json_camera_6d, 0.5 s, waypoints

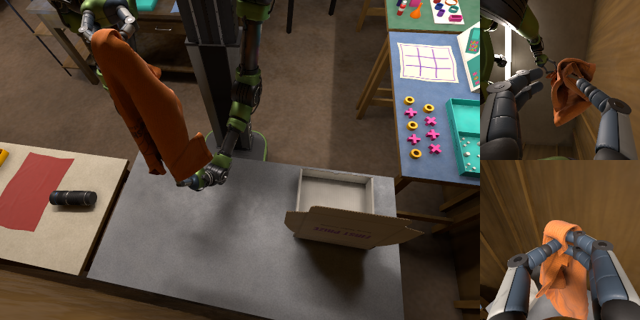R -231 -211 491, 36 82 -44, -93 36 -9, 0, tips 0 -5 141, 12 9 145, -12 7 144. L -201 7 868, -41 -49 -77, -21 87 -44, 51, tips 0 35 145, 12 -34 147, -12 -34 147. Base. Camera 1943, -9 -47 -88
{"right": {"position": [-0.231, -0.211, 0.491], "rotation": [-0.079, -0.440, -0.894, -0.930, 0.356, -0.093], "gripper": 0.000, "thumb": [0.000, -0.005, 0.141], "index": [0.012, 0.009, 0.145], "middle": [-0.012, 0.007, 0.144]}, "left": {"position": [-0.201, 0.007, 0.868], "rotation": [-0.886, 0.020, 0.463, -0.212, 0.871, -0.443], "gripper": 0.051, "thumb": [0.000, 0.035, 0.145], "index": [0.012, -0.034, 0.147], "middle": [-0.012, -0.034, 0.147]}, "base": [0.000, 0.000, 0.000]}

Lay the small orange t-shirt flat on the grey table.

{"right": {"position": [-0.231, -0.211, 0.491], "rotation": [-0.079, -0.441, -0.894, -0.930, 0.356, -0.093], "gripper": 0.000, "thumb": [0.000, 0.012, 0.131], "index": [0.012, -0.008, 0.136], "middle": [-0.012, -0.008, 0.137]}, "left": {"position": [-0.189, 0.002, 0.858], "rotation": [-0.886, 0.021, 0.464, -0.212, 0.871, -0.443], "gripper": 0.038, "thumb": [0.000, 0.026, 0.144], "index": [0.012, -0.026, 0.145], "middle": [-0.012, -0.026, 0.145]}, "base": [0.000, 0.000, 0.000]}
